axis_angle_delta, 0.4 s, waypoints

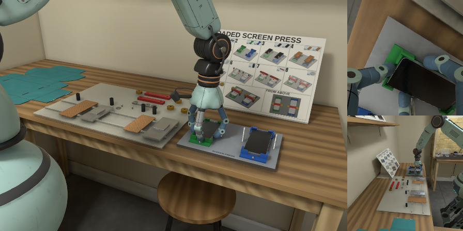R 405 -281 30, -4 1 -100, 100 1 -4, 53, tips 0 -24 145, 35 18 147, -35 18 147. Base. Camera -289 -496 424, 83 37 -42, 42 -91 3

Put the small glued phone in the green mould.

position: 0.0 0.0 0.0; gripper: 7.4; thumb: 0.0 -2.5 0.2; index: 0.1 0.2 0.0; middle: -0.3 0.4 0.0
